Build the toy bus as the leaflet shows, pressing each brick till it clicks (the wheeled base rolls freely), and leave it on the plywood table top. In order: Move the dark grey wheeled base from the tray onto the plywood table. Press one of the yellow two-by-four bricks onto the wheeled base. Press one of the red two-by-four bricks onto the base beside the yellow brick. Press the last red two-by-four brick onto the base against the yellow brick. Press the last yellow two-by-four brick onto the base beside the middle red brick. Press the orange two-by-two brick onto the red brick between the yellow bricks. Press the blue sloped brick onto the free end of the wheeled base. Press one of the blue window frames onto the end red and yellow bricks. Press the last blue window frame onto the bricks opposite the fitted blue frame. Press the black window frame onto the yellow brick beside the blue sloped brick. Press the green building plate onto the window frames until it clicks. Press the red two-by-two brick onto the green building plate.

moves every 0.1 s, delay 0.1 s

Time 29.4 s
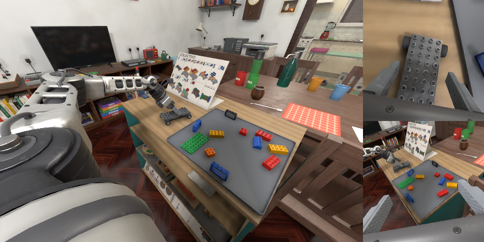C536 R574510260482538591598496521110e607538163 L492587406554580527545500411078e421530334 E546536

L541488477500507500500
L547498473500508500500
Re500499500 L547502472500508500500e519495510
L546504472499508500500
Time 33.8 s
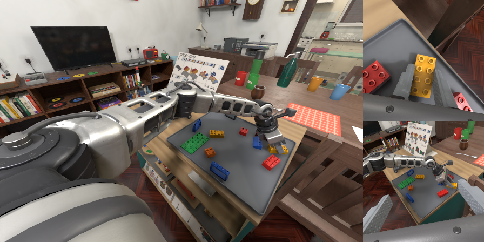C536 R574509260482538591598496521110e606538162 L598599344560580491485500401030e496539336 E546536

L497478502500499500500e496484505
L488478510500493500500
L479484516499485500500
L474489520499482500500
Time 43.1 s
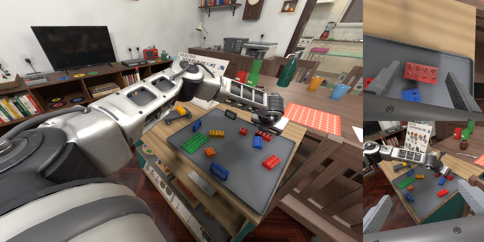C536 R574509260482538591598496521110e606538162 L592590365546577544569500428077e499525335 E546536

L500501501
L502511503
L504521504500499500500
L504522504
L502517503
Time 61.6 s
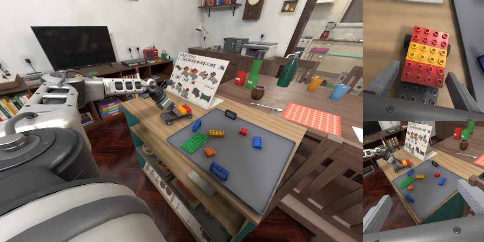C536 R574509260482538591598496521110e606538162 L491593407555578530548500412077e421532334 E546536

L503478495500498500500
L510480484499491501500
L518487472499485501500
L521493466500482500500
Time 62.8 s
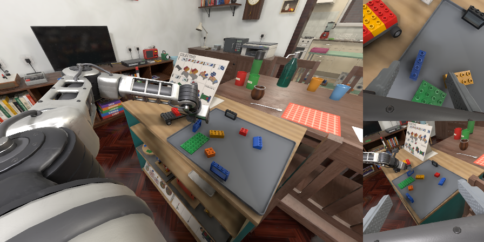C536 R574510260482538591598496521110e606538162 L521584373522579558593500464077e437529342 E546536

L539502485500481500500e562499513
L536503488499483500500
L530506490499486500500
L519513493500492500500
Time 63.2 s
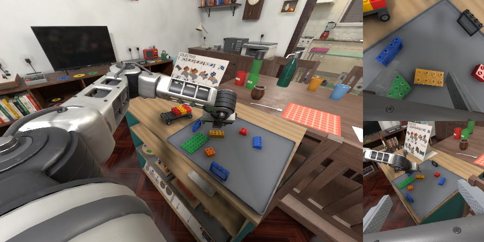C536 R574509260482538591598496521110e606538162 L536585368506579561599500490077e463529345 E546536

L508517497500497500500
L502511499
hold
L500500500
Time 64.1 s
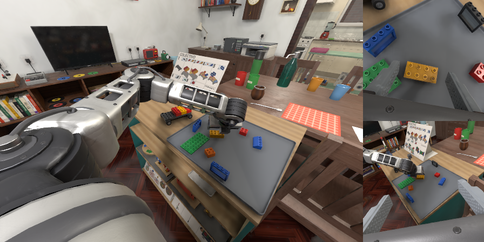C536 R574509260482538591598496521110e606538162 L539590367505579561600500492077e466532345 E546536

L501524505
L501518504
L500509503
hold
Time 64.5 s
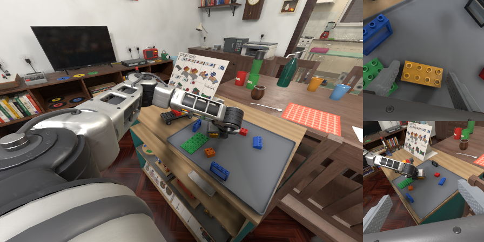C536 R574509260482538591598496521110e606538162 L539599369505579561600500492077e468536345 E546536

L500500500
hold
L500500500500501500474
hold
hold
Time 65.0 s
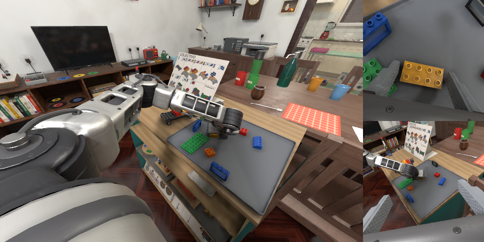C536 R574509260482538591598496521110e606538162 L539599369505579561600500492063e467536345 E546536

hold
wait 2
L500489500
L498477501
L491471506500505500500e481484502
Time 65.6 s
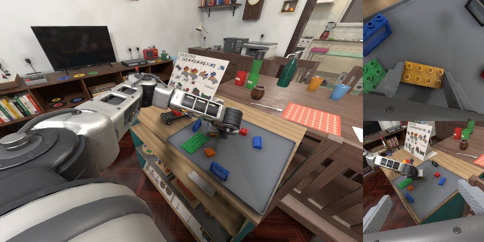C536 R574509260482538591598496521110e606538162 L539596369505579561600500491062e466534345 E546536

L482471512500511500500e465483502
L473478518500516500500e452489498
L468487521500518500500e445494493
L465492523500518500500
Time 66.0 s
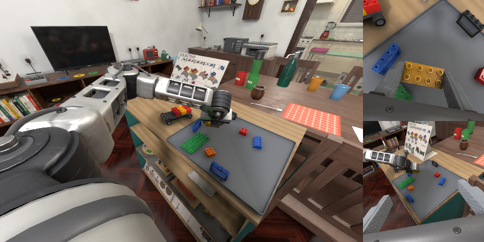C536 R574510260482538591598496521110e606538162 L530585375517579559596500473062e446529344 E546536

L464494523500518500500
L464494523500519500500
L464494523500519500500
L464494523500519500500
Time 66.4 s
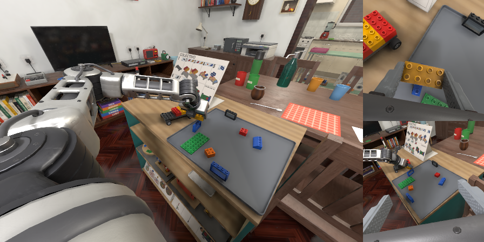C536 R574510260482538591598496521110e606538162 L514583386533579552585500447062e425529336 E546536

L465494522500519500500
L464494522500519500500
L464495522501519500500
L466497520501518501500
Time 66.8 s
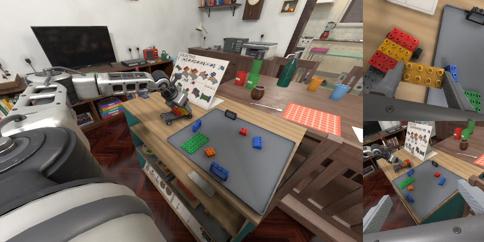C536 R574510260482538591598496521110e606538162 L498580396546579541567499425062e414530329 E546536

L469500518500516501500
L476505514500512500500
L483511509500508500500
L491514504500505501500
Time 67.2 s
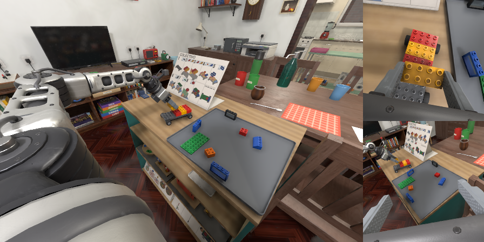C536 R574510260482538591598496521110e606538162 L485581403554579530550499413062e413530328 E546536

L498513501
L500508500
hold
hold
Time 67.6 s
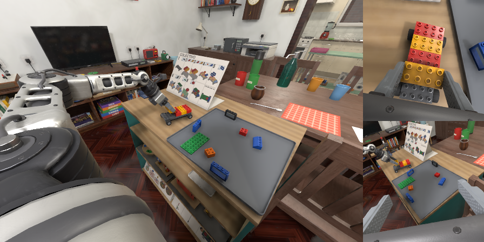C536 R574510260482538591598496521110e606538162 L484585403554579529547500412062e414530329 E546536

hold
L501505500
L501510500
L501513500
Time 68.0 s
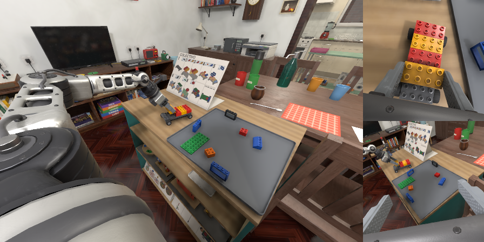C536 R574510260482538591598496521110e606538162 L484588403554579529547500412062e414531329 E546536

L500512500
L501508500
L502503501
L502502500
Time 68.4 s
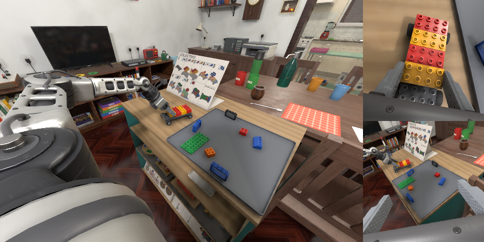C536 R574510260482538591598496521110e606538162 L485591404554579529547500412062e415531330 E546536

L501503499
L500502500
L499502501
hold
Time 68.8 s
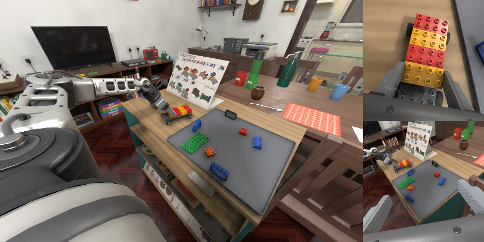C536 R574510260482538591598496521110e606538162 L485592404554579529547500412062e415531330 E546536

L500503500
L500507500
L499511500499500502500
L499517499498500503500
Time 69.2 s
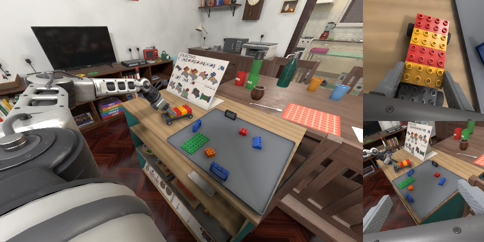C535 R574510260482538591598496521110e606538163 L485592404555578529547500412062e416531331 E546536

L498523499498500504500
L498521499
L496519498
L496511498498501502500
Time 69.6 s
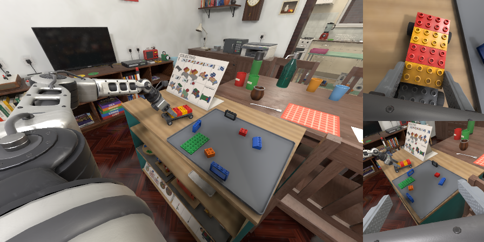C535 R574510260482538591598496521110e606538163 L485593405555578530547500412062e416532332 E546536

L496503498499501501500
L498502499
L500501500
L500501500499500500500
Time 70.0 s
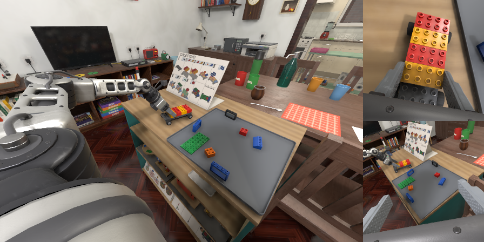C536 R574509260482538591598496521110e606538162 L485592404555579529547500412062e415531330 E546536

hold
hold
L500501500500500500515
hold
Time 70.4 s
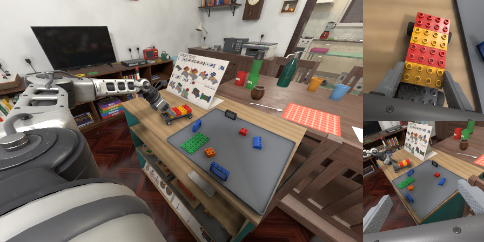C536 R574509260482538591598496521110e606538162 L484593404555579529547500412064e415531330 E546536

hold
L501500500
hold
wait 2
L500489500
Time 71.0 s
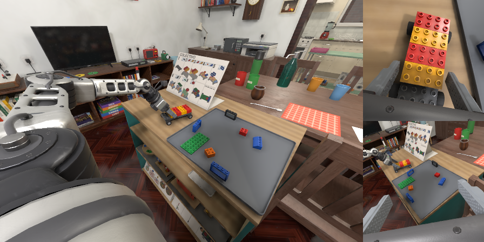C536 R574510260482538591598496521110e606538162 L485593404555579529547500412077e415531330 E546536

L501478498
L507475488500501500500
L515479476499502501500
L522488466499502501500
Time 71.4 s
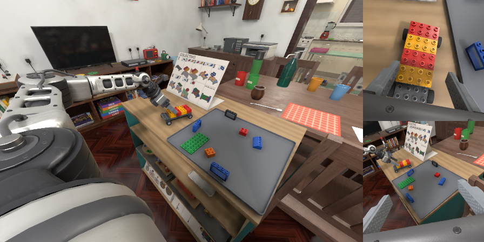C536 R574510260482538591598496521110e606538162 L488583398555579528545500411077e413530328 E546536

L526498459500503501500
L528505456500503501500
L528506456499503500500
L528507456499504500500
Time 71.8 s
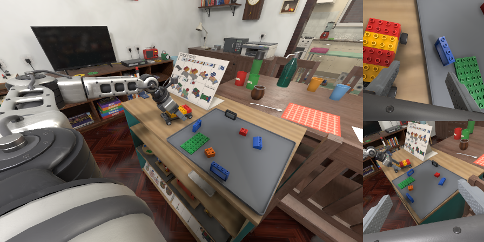C536 R574510260482538591598496521110e606538162 L500584379555580525542500409077e410530326 E546536

L528507456499504501500
L528507455499503501500
L527507456500503501500
L526506459500503501500
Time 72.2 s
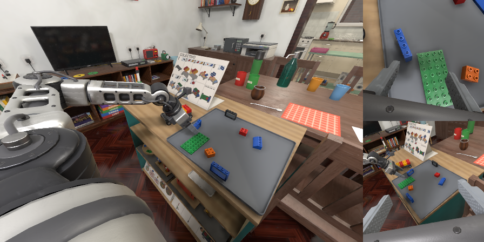C536 R574510260482538591598496521110e606538162 L512587360555581522537501407077e414531329 E546536

Re501500500 L524506462499503500500e516499512
L521505466499503500500
L518503472
L514504477499501501500
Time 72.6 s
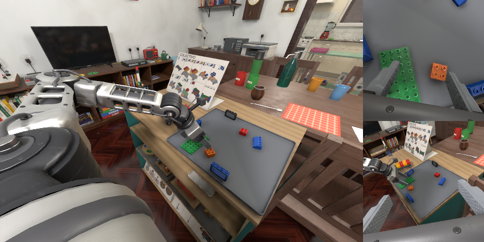C536 R574510260482538591598496521110e606538162 L522589345555581520534500406077e421531334 E546536

L512503482
L507502490500501500500
hold
hold
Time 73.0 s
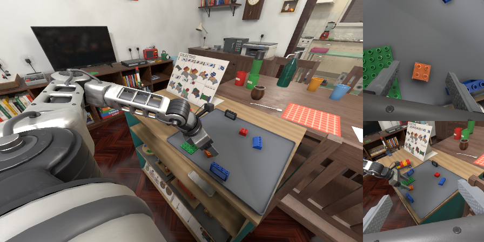C536 R574510260482538591598496521110e606538162 L525590340555581519533500405077e425531336 E546536

hold
hold
hold
L499500500
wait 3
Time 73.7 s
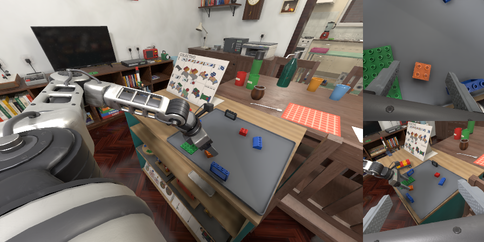C536 R574510260482538591598496521110e606538162 L525590340555581519533500405077e424531336 E546536

L503511501500500500468
L506522502
L506523502
L504517501
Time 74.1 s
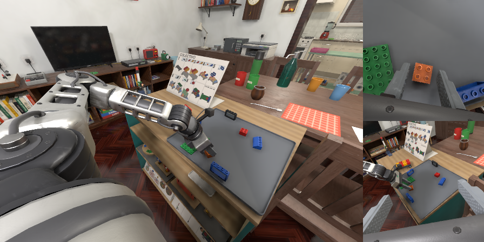C536 R574510260482538591598496521110e606538162 L527597340555582519533500405045e427533337 E546536

L501510500
L500503500
L500500500
Le501497501
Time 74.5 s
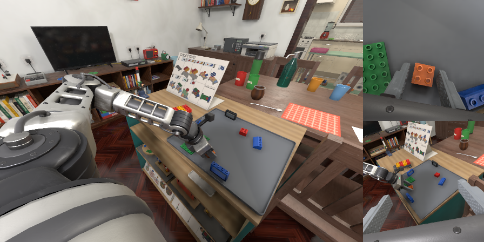C536 R574510260482538591598496521110e606538162 L527600340555581519533500405045e428534338 E546536

hold
hold
L500500500500500500474
hold
